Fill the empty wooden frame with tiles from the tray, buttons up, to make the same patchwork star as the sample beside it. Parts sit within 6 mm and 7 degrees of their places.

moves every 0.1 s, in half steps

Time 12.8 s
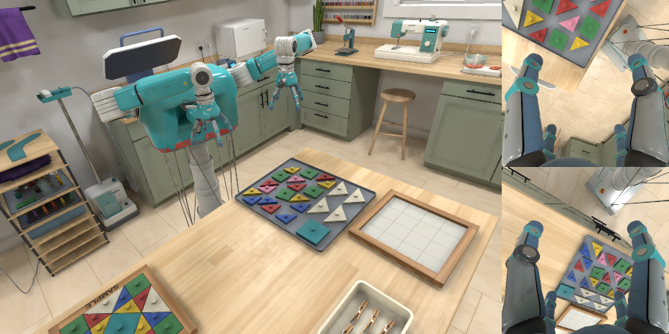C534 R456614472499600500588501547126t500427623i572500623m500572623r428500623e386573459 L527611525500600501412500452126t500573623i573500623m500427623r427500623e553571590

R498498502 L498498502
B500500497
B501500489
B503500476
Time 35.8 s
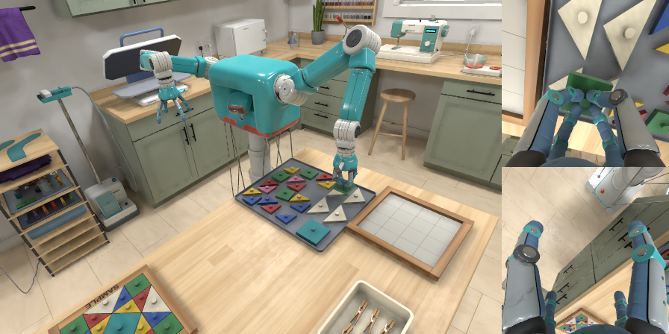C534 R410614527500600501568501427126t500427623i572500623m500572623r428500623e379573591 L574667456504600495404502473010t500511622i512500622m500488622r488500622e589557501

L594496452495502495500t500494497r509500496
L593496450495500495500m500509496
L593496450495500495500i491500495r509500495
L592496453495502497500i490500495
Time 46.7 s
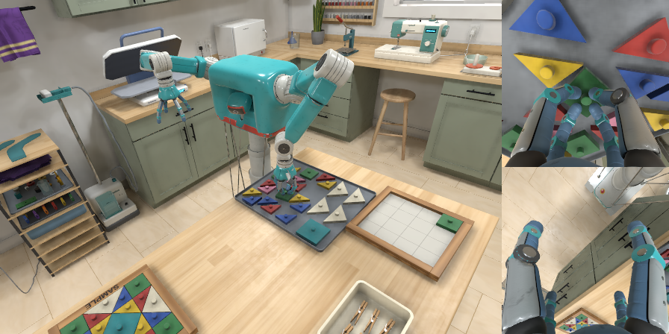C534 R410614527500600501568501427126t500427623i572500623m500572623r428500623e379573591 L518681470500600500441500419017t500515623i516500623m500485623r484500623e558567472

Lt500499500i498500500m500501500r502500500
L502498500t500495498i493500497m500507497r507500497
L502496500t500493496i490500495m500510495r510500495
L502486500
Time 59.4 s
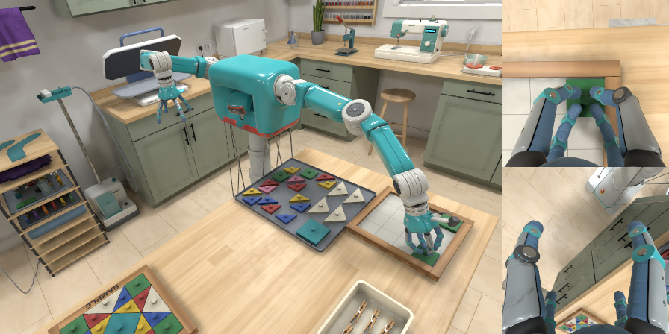C534 R410614527500600501568501427126t500427623i572500623m500572623r428500623e379573591 L612676387527591470492471405020t500517624i517500623m500483624r482500624e582609471

L502506500
L506500497
L505498495
L505498495
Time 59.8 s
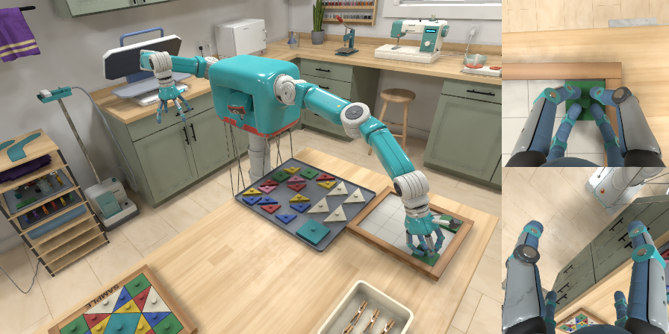C534 R410614527500600501568501427126t500427623i572500623m500572623r428500623e379573591 L613677386527591470492471405020t500517624i517500623m500483624r482500624e580611470

hold
hold
hold
L500494502t500502500i503500500m500497500r498500500
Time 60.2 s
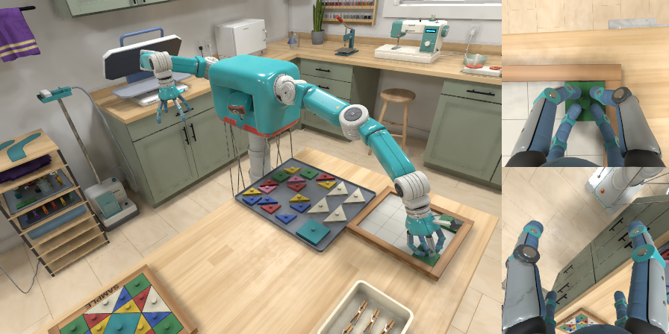C534 R410614527500600501568501427126t500427623i572500623m500572623r428500623e379573591 L613677385527591470492471405021t500517624i517500623m500483624r482500624e579612469

L499490504
L499474504
L500458502
L502446500
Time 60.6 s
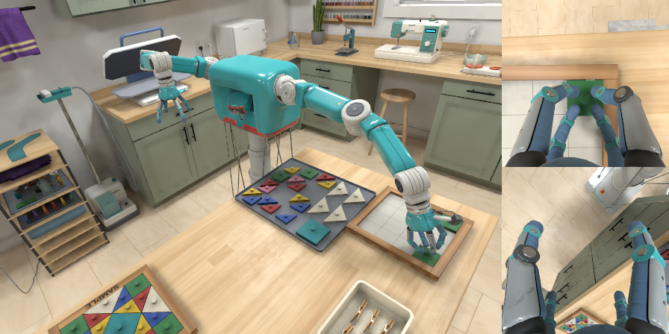C534 R410614527500600501568501427126t500427623i572500623m500572623r428500623e379573591 L613672386527591470492471405025t500519624i519500623m500480624r481500624e582608471

L502444502
L500462502
hold
hold
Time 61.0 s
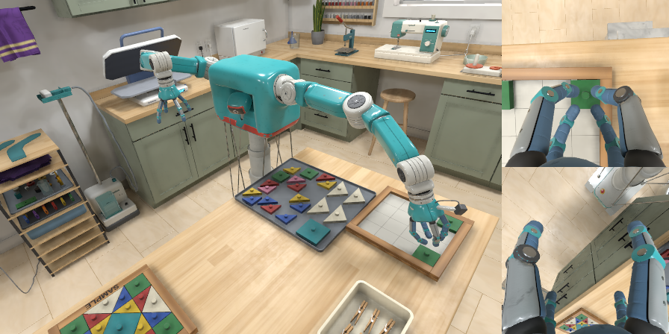C534 R410614527500600501568501427126t500427623i572500623m500572623r428500623e379573591 L613665386527591470492471405026t500519624i520500623m500480624r481500624e583603471

L502498500
L498496502
L484486517503500504500
L469478533505498505500
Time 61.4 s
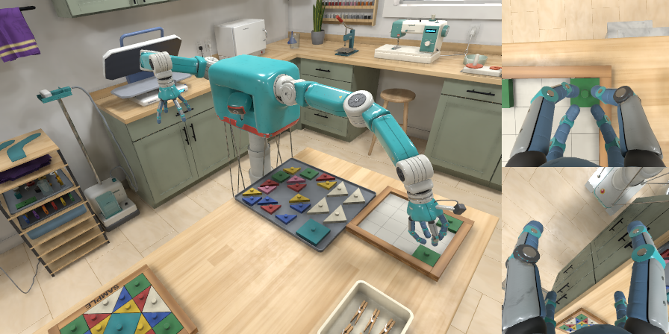C534 R410614527500600501568501427126t500427623i572500623m500572623r428500623e379573591 L611664387526592470492471405026t500519624i520500623m500480624r481500624e584600473

L452480552507498507500
L438490565508498509500
L430498570510498511500
L425504573512498510500
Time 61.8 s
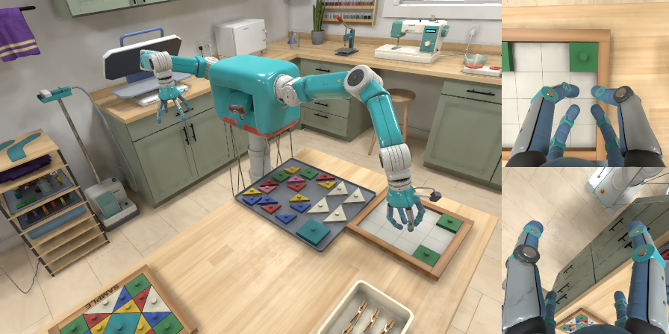C534 R410614527500600501568501427126t500427623i572500623m500572623r428500623e379573591 L598662400521595476495477403026t500519624i520500623m500480624r481500624e584580478

L425508573512500510500
L427508573510500511500
L427508573510498511500
L427510573510498511500
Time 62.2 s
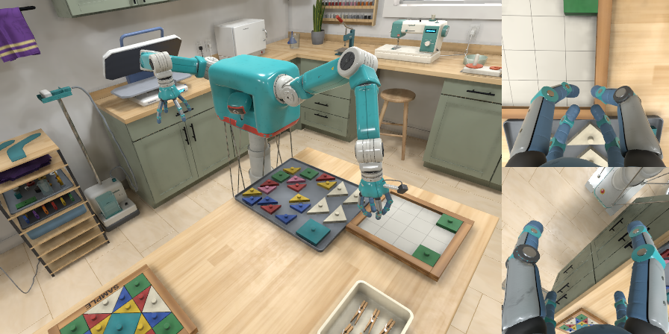C534 R410614527500600501568501427126t500427623i572500623m500572623r428500623e379573591 L581664416515597483497484401026t500519624i520500623m500480624r481500624e579567482

L424510571510498511500
L424508571510500511500
L425506573510500511500
L426506571512498510500
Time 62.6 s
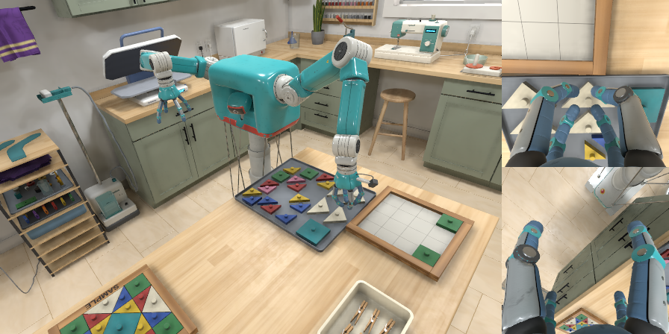C534 R410614527500600501568501427126t500427623i572500623m500572623r428500623e379573591 L565666432508599491499491400026t500519624i520500623m500480624r481500624e575560484

L432508566511498508500
L439510561510500509500
L451512548508500509500
L465512534507498507500
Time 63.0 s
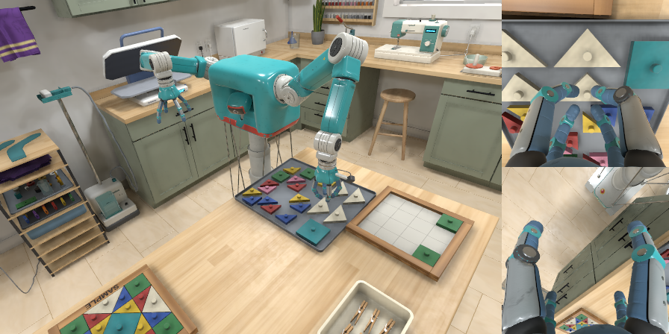C534 R410614527500600501568501427126t500427623i572500623m500572623r428500623e379573591 L551669446502600498500498400026t500519624i520500623m500480624r481500624e572558484

L483508517
hold
hold
hold
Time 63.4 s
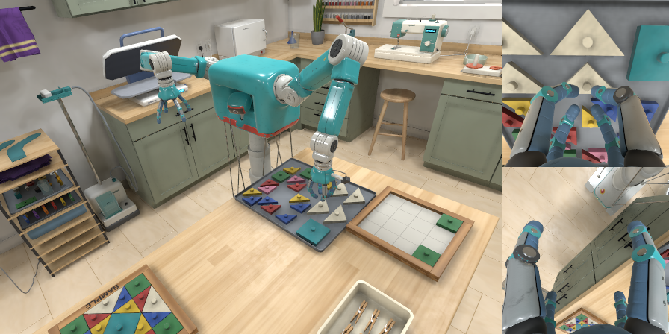C534 R410614527500600501568501427126t500427623i572500623m500572623r428500623e379573591 L549670448501600500501500400026t500519624i520500623m500480624r481500624e572558483

L498516500500500502500
L496534501
L500538500500500502500
L500532500t500495500i495500500m500505500r505500500
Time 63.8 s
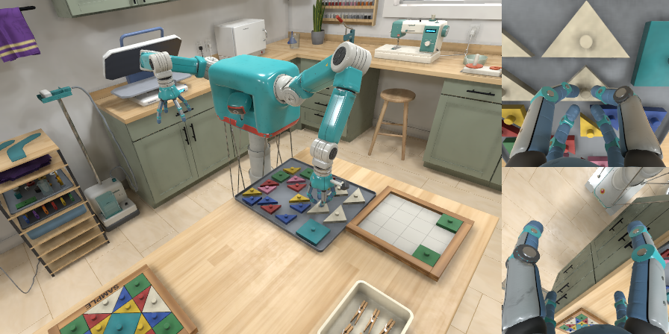C534 R410614527500600501568501427126t500427623i572500623m500572623r428500623e379573591 L548678447499600500500500400025t500519624i520500623m500480624r481500624e574564480

L500522502t500494500m500506500r506500500
L502514502t500494500i494500500m500506500r506500500
L502508500t500495499i494500499m500506499r506500499
Lt500496498i495500498m500506498r506500498
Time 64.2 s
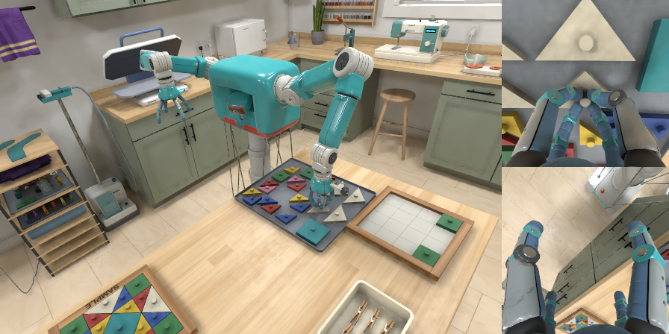C534 R410614527500600501568501427126t500427623i572500623m500572623r428500623e379573591 L548681447499600500500500400012t500512623i513500623m500486624r487500623e576568479

L500500502t500493496i490500495m500510495r510500495
L500498502m500510495r510500495
L500486502
L500472502
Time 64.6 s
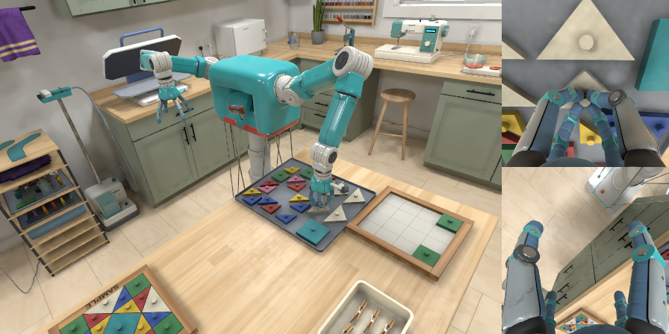C534 R410614527500600501568501427126t500427623i572500623m500572623r428500623e379573591 L548679448499600500501500400010t500511622i512500622m500488623r488500623e575567479

L500460500
L504454499500498500500
L511460492500488500500
L519468483500478500500
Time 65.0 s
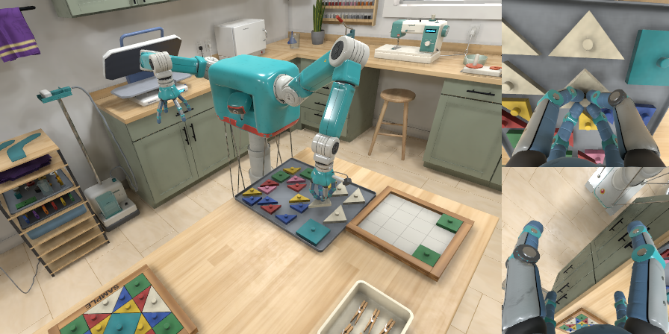C534 R410614527500600501568501427126t500427623i572500623m500572623r428500623e379573591 L549671446499600500507500400010t500511622i512500622m500488623r488500623e573560483

L530474473500470500500
L539478465500464500500
L545484462500462500500
L546490460500462500500
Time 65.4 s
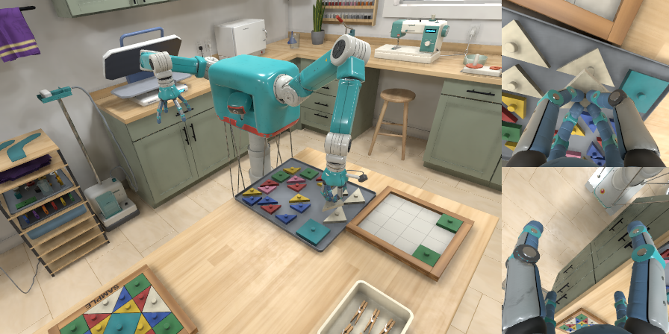C534 R410614527500600501568501427126t500427623i572500623m500572623r428500623e379573591 L558667438499600500533500406010t500511622i512500622m500488623r488500623e574559484

L548494458500462498500
L548496458500462498500
L548496458500462500500
L548496458498462500500
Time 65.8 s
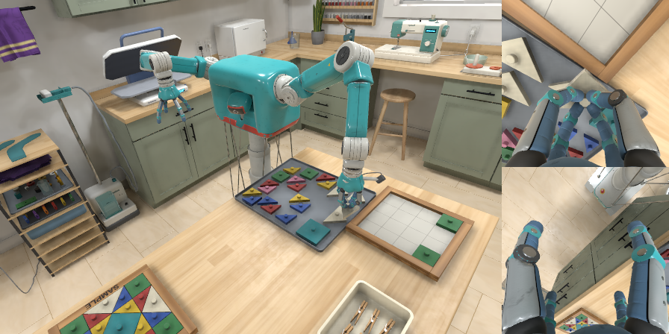C534 R410614527500600501568501427126t500427623i572500623m500572623r428500623e379573591 L568666429499600500559500420010t500511622i512500622m500488623r488500623e577564482

L548498458498460500500
L546498458500460500500
L546498458500462500500
L546500458500464498500
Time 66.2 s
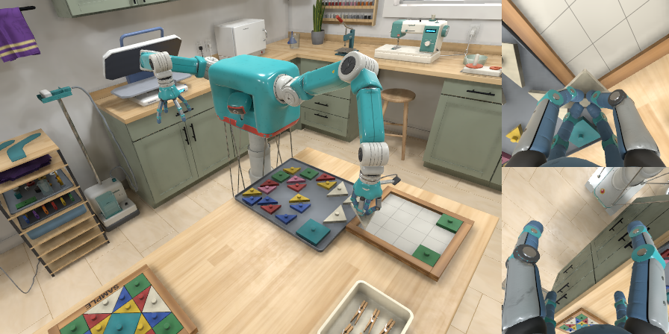C534 R410614527500600501568501427126t500427623i572500623m500572623r428500623e379573591 L578666419499600499580500441010t500511622i512500622m500488623r488500623e580571480

L548500458500462498500
L546500456498462500500
L546502456498462500500
L546504458498462500500
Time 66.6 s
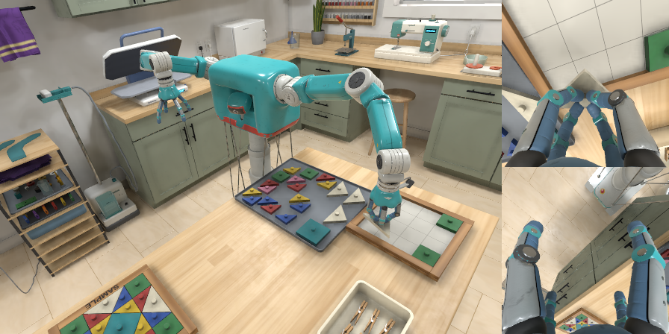C534 R410614527500600501568501427126t500427623i572500623m500572623r428500623e379573591 L588667409499600499594500467010t500511622i512500622m500488623r488500623e586585477

L542508461500462500500
L537512466500464500500
L526514473500468500500i491500496m500511495r510500495
L519514481500472498500t500495498i493500496m500509495r509500495
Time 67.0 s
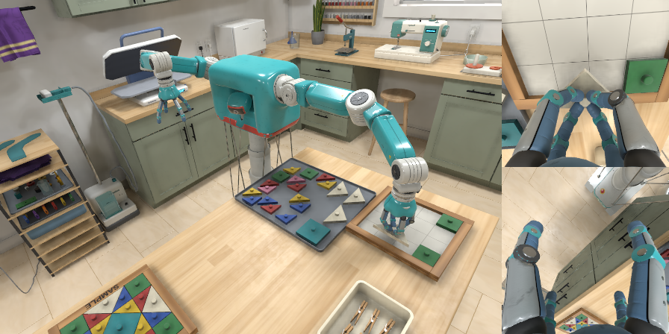C534 R410614527500600501568501427126t500427623i572500623m500572623r428500623e379573591 L595670402499600499600501493010t500511622i512500622m500488623r488500623e585601473

L511516492500484498500
L504518499
L502512500r508500496
L500502500
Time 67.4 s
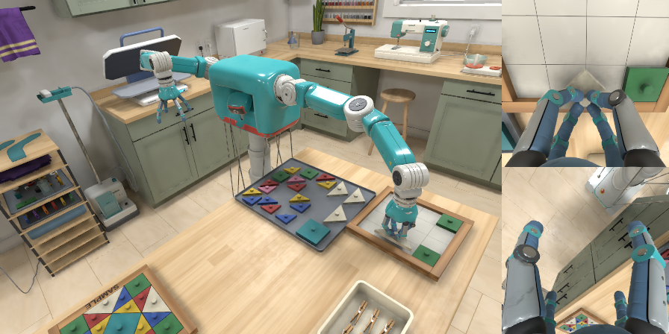C534 R410614527500600501568501427126t500427623i572500623m500572623r428500623e379573591 L596674402499600499600501497010t500511623i512500622m500488623r488500623e583606472

hold
hold
hold
L502500498498500500500
L502504498498500498500
